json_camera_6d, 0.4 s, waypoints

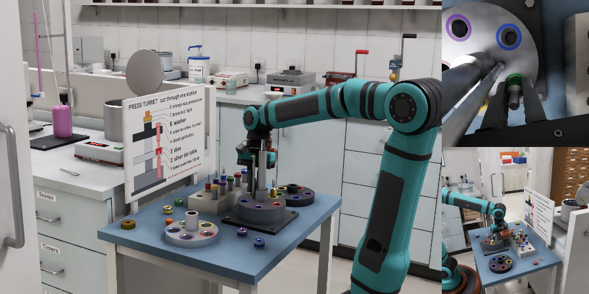R 105 132 1692, -7 99 13, -90 -12 42, 18. Camera 1442, 1 -97 -26
{"arm": {"position": [0.105, 0.132, 1.692], "rotation": [-0.434, 0.091, -0.896, -0.898, -0.117, 0.423], "gripper": 0.018}}

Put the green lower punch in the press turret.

{"arm": {"position": [0.105, 0.132, 1.693], "rotation": [-0.434, 0.091, -0.896, -0.898, -0.117, 0.423], "gripper": 0.033}}
